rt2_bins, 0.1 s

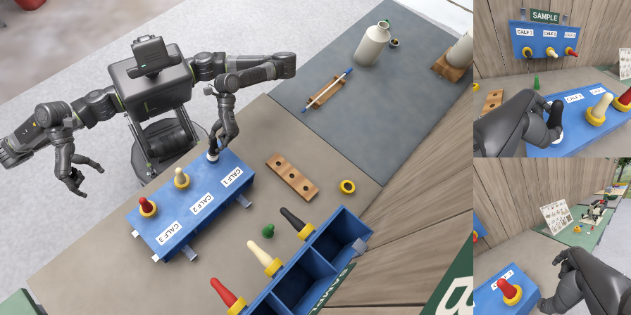R 443 -325 272, 50 40 -77, 62 -78 0, 49, tips 15 3 124, 15 90 125, 7 43 74, -10 41 66, -21 39 60. L 459 82 192, 14 -64 -75, -98 -19 -2, 12, tips 15 -29 124, 15 -66 125, 7 -45 62, -10 -43 56, -22 -42 51. Base. Camera 940 -136 1150, -38 25 -89, 48 88 4

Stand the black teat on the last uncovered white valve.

0 128 128 128 128 128 128 127 128 128 128 128 128 128 128 128 128 128 128 128 128 128 128 128 127 126 128 128 128 254 128 128 128 128 128 128 128 128 128 128 128 128 128 128 128 128 128 128
